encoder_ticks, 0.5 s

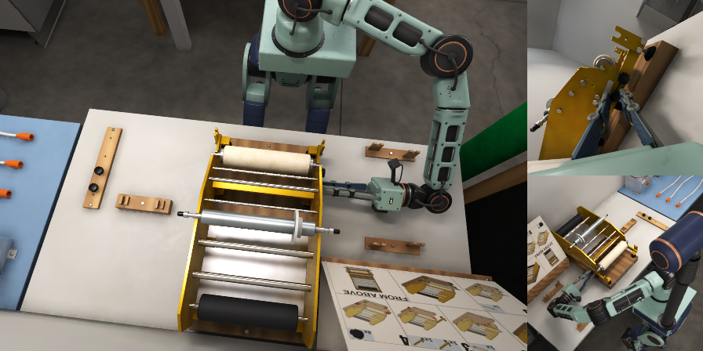R joints -71 91 -48 70 -12 95 1, 442 118 77, 1 -100 -1, -62 0 -78, 22. Torso joints 396. Base. Camera 699 -42 871, -33 -2 -94, -10 100 1
1235,3081,1500,2846,1917,3125,2057,22,396,0,0,2048

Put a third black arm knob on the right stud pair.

1235,3081,1501,2829,1918,3141,2057,37,396,0,0,2048
